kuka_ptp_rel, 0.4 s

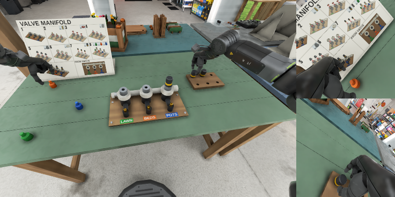R joints 98 49 -86 74 -108 61 -151, 666 -331 63, 0 0 -100, 100 0 0, 26, tips 15 18 124, 15 75 126, 6 43 74, -10 40 66, -22 39 59. L joints 98 53 -85 53 95 -58 -14, 664 457 64, 0 0 -100, -98 20 0, 45, tips 16 -6 125, 15 -88 125, 7 -43 74, -10 -40 66, -21 -40 59. Torso joints 210. Base. Head -6 41. Camera 140 -8 443, 66 -8 -75, -10 -100 1

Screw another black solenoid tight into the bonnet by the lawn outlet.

R: PTP_REL {A1 -0.79, A2 0.03, A3 -0.20, A4 0.15, A5 -0.49, A6 -0.83, A7 0.43}
R: GRIP(26.0)
L: GRIP(44.5)
